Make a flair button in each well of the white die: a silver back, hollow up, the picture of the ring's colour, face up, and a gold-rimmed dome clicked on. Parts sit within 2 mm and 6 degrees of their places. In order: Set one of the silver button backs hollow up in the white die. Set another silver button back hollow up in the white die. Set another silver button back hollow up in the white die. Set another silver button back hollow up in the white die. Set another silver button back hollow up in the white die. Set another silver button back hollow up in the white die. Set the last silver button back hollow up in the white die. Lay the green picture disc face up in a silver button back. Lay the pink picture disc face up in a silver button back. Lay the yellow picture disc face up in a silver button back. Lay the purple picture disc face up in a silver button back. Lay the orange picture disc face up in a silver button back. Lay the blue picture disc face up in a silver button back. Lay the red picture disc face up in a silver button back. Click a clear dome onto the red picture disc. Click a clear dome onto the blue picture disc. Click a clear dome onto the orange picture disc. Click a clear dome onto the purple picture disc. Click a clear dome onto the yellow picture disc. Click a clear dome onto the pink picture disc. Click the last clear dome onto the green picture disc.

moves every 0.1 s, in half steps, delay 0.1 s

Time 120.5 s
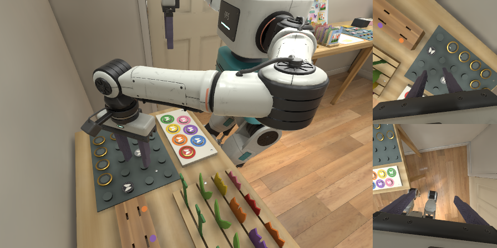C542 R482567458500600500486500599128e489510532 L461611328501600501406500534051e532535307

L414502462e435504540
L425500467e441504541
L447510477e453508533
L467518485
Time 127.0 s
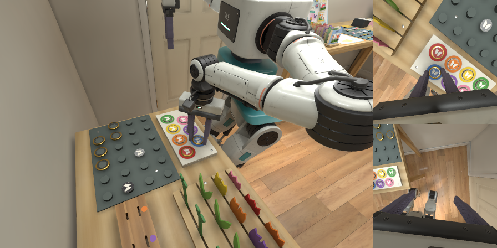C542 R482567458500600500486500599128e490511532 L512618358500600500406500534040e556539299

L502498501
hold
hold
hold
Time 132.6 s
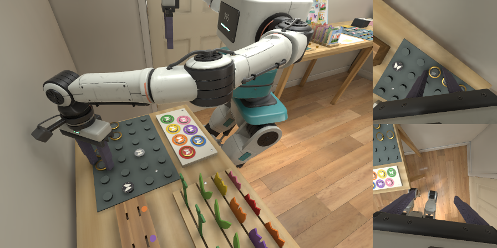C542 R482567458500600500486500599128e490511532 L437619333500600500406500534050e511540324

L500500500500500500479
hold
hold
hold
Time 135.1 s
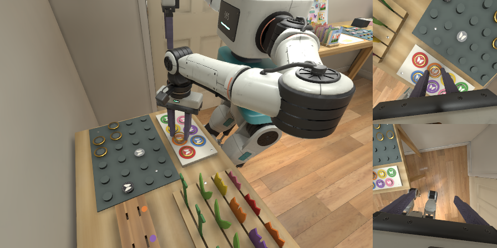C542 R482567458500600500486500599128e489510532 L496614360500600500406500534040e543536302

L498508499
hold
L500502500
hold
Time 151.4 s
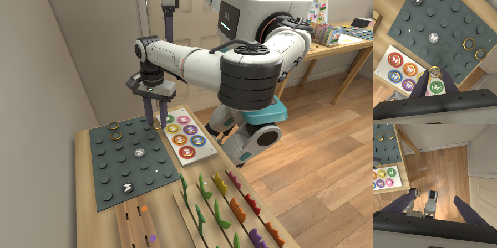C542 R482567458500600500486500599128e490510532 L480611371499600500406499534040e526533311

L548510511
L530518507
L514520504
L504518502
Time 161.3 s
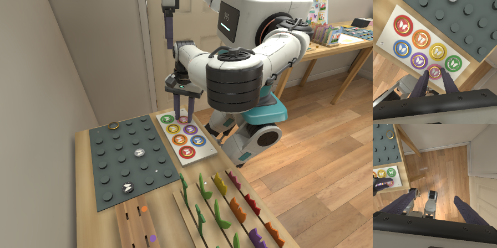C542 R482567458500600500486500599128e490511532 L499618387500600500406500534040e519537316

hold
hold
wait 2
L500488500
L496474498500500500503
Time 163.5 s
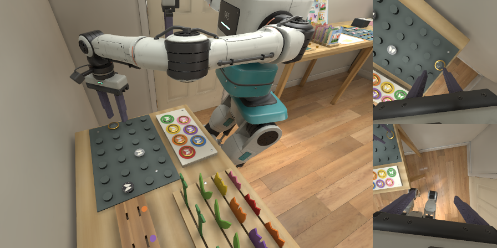C542 R482567458500600500486500599128e490510532 L436611378501600500406501534051e500535340

L486514498
L496510498
hold
hold
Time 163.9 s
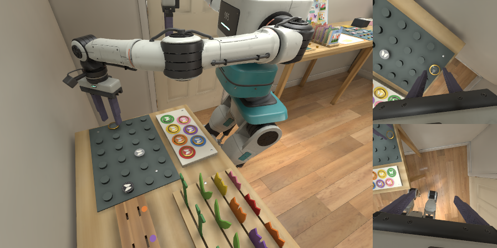C542 R482567458500600500486500599128e490510532 L432614378500600500406500534051e498537344

hold
L499516502
L499530502
L500528500
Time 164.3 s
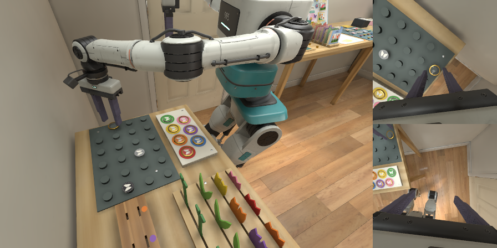C542 R482567458500600500486500599128e490510532 L432616378500600500406500534051e498539344

L498514499
L500504500
hold
hold
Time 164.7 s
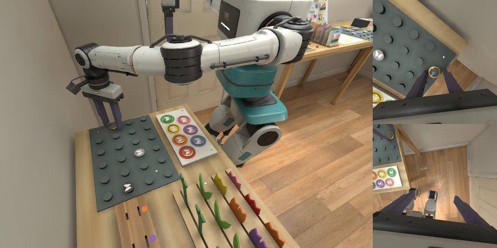C542 R482567458500600500486500599128e490510532 L432619378500600500406500534051e498540344

L498500499500500500478
hold
hold
L502500501
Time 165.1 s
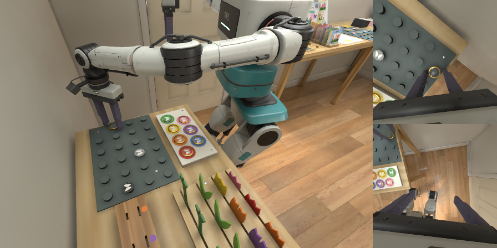C542 R482567458500600500486500599128e490510532 L432619378500600500406500534051e498540344

hold
hold
hold
hold
L500482500
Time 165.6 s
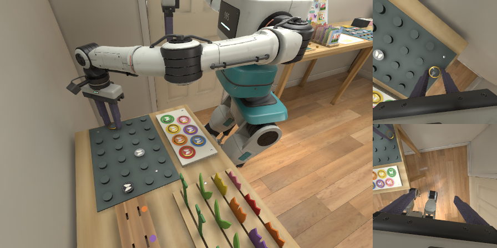C542 R482567458500600500486500599128e490510532 L432619378500600500406500534040e498540344

L504466500
L522464504
L549472510
L575482513
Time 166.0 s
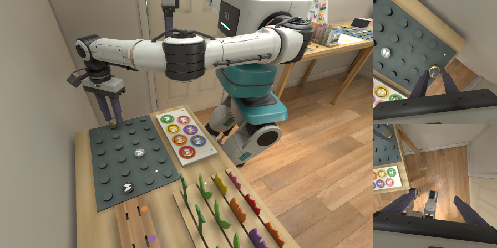C542 R482567458500600500486500599128e490510532 L435613379499600500406500534040e499537342

L593490517
L602496519
L603500520
L603502520
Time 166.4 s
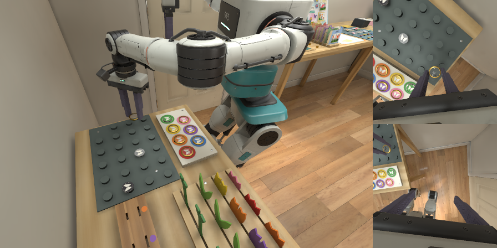C542 R482567458500600500486500599128e490510532 L456611382499600499406499534040e506534330

L602502519e529492467
L593500517e522492477
L578502517e518496480
L554510512
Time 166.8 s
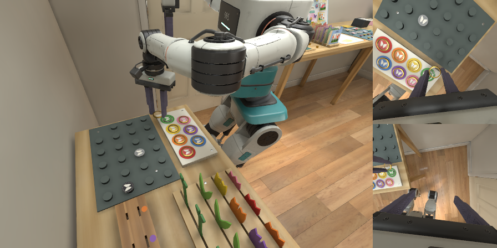C542 R482567458500600500486500599128e490510532 L478611387499600500406499534040e514532321

L534518507
L516520503
L504518500
L500512500
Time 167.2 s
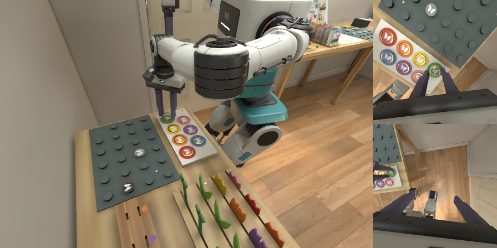C542 R482567458500600500486500599128e490510532 L483614388500600500406500534040e514534321

L500508500
hold
hold
hold
L500506500
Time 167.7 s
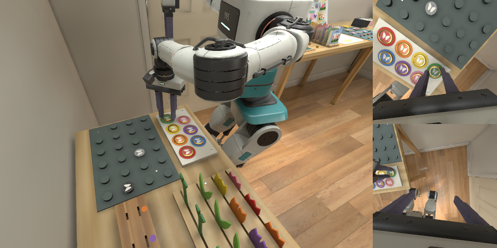C542 R482567458500600500486500599128e490510532 L483616388500600500406500534040e514535321

L500510500
L499514502
L499514502
L500518500
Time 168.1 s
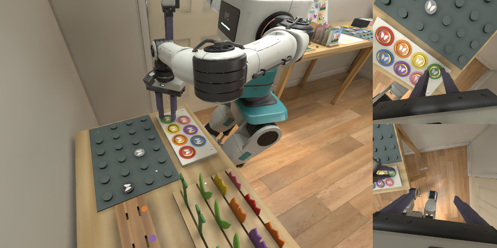C542 R482567458500600500486500599128e490510532 L483617388500600499406500534040e514536321

L500524500
hold
hold
hold
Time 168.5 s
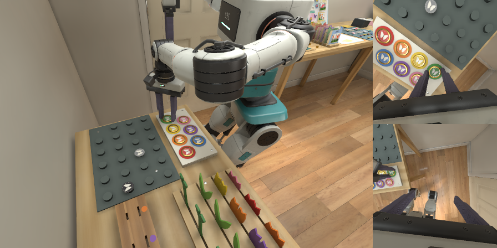C542 R482567458500600500486500599128e490510532 L483618388500600499406500534040e514536321

L500508500501500498510
L500500500501500498508
L500498500
hold
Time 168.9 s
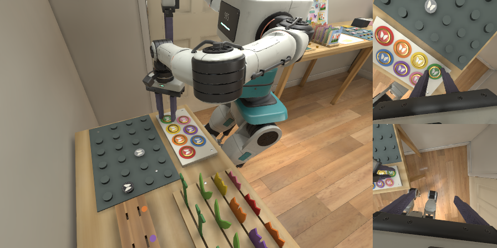C542 R482567458500600500486500599128e490511532 L483618388501600500406501534046e514536321

L500498500
hold
hold
hold
L498484499
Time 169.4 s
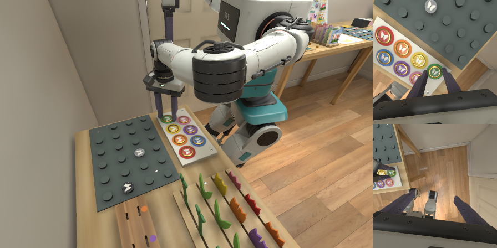C542 R482567458500600500486500599128e490510532 L483617388501600500406501534048e514536321

L498468499500500500532
L495454497
L489444495
L484426492e508458497
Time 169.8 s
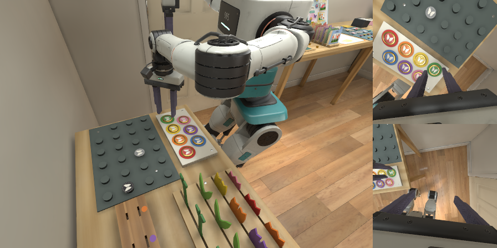C542 R482567458500600500486500599128e490510532 L482608387500600500406500534054e515532320

L480410491500500500500
L480408491
L482418491
L486438493
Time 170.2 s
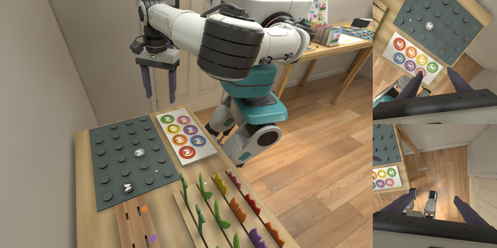C542 R482567458500600500486500599128e490511532 L477588385500600500406500534080e516523321

L491460496
L495482497
hold
L500500500
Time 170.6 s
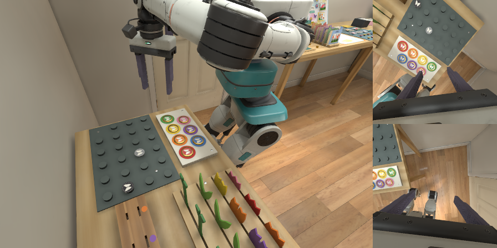C542 R482567458500600500486500599128e490511532 L476583385500600500406500534080e516521321

hold
hold
hold
hold
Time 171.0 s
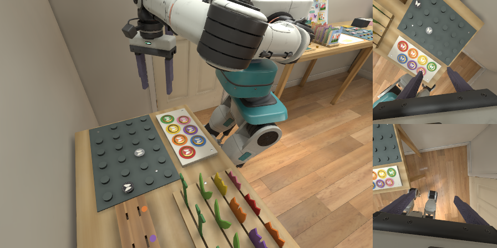C542 R482567458500600500486500599128e490511532 L476583385500600500406500534080e516521321

hold
hold
hold
hold
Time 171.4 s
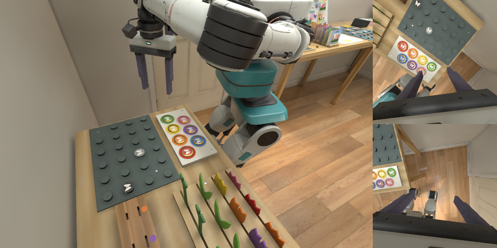C542 R482567458500600500486500599128e490511532 L476583385500600500406500534080e516521321

done
